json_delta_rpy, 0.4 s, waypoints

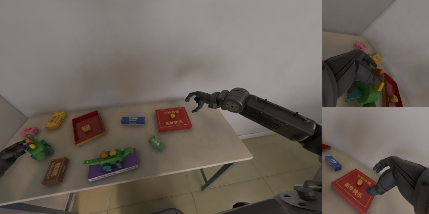R 513 -251 188, 21 42 -88, 95 12 29, 53, tips 12 6 105, 20 72 106, 6 72 105, -8 34 55, -18 33 50. L 529 520 93, 64 -77 -2, -74 -63 22, 17, tips 13 -19 104, 12 -60 105, 5 -37 53, -8 -35 47, -18 -36 43. Base. Camera 133 -17 586, 70 -15 -70, -21 -98 0

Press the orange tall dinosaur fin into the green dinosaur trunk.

{"right": {"position": {"x": 0.6, "y": 0.2, "z": -0.3}, "grip": 0.65, "thumb": {"thumb_x": 0.0, "thumb_y": -0.2, "thumb_z": 0.0}, "index": {"index_x": 0.0, "index_y": -0.1, "index_z": 0.0}, "middle": {"middle_x": 0.0, "middle_y": -0.2, "middle_z": 0.0}, "ring": {"ring_x": -0.1, "ring_y": 0.2, "ring_z": -0.8}, "little": {"little_x": -0.5, "little_y": 0.1, "little_z": -0.7}}, "left": {"position": {"x": 1.4, "y": -0.3, "z": 3.3}, "rotation": {"roll": 8.6, "pitch": -9.8, "yaw": -0.4}, "thumb": {"thumb_x": -0.3, "thumb_y": 0.1, "thumb_z": 0.2}, "index": {"index_x": 0.0, "index_y": -0.2, "index_z": 0.0}, "ring": {"ring_x": -0.5, "ring_y": 0.3, "ring_z": 0.9}, "little": {"little_x": 0.6, "little_y": 0.9, "little_z": 0.7}}}
